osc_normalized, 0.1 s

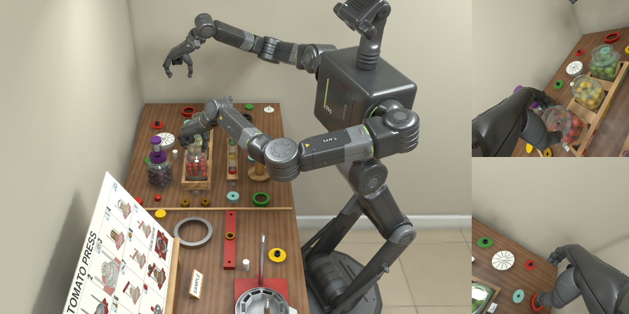R 422 -573 256, 0 0 -100, 91 -42 0, 61, tips 15 9 125, 24 85 125, 7 85 126, -10 40 66, -21 39 60. L 470 -231 159, 0 0 -100, -70 72 0, 46, tips 16 -16 125, 24 -77 125, 6 -77 126, -10 -43 56, -22 -42 51. Base. Camera 811 1061 1191, -28 -73 -63, -94 35 0

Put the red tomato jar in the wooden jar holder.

[0.000, 0.000, 0.000, 0.000, 0.000, 0.000, -0.26, 0.000, 0.000, 0.000, 0.000, 0.000, 0.000, 0.000, 0.000, 0.000, 0.000, 0.000, 0.000, 0.000, 0.000, 0.000, 0.000, -0.002, -0.017, 0.000, 0.000, 0.000, 0.35, 0.000, 0.000, 0.000, 0.000, 0.000, 0.000, 0.000, 0.000, 0.000, 0.000, 0.000, 0.000, 0.000, 0.000, 0.000, 0.000, 0.000, 0.000]
